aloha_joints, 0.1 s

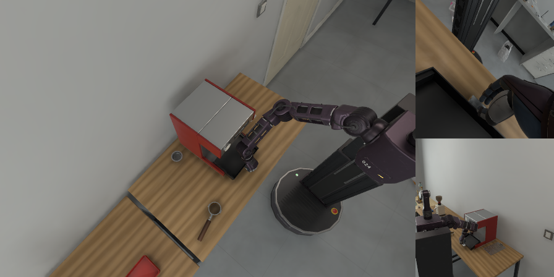R joints 20 61 -43 73 88 -71 -109, 355 -397 871, 6 -28 -96, -26 92 -28, 9, tips 13 31 102, 17 51 104, 4 54 104, -10 54 102, -23 53 92. Torso joints 832. Base. Camera 754 -165 2134, -23 -36 -90, -78 63 -6
[0.349, 1.058, -0.747, 1.270, 1.540, -1.234, -1.909, 0.11, 0.013, 0.031, 0.102, 0.017, 0.051, 0.104, 0.004, 0.054, 0.104, -0.010, 0.054, 0.102, -0.023, 0.053, 0.092, 0.832, 0.000, 0.000, 0.000]

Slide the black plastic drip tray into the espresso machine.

[0.348, 1.057, -0.749, 1.270, 1.536, -1.232, -1.908, 0.00, 0.014, 0.047, 0.094, 0.017, 0.041, 0.101, 0.004, 0.049, 0.102, -0.010, 0.052, 0.102, -0.023, 0.052, 0.092, 0.832, 0.000, 0.000, 0.000]
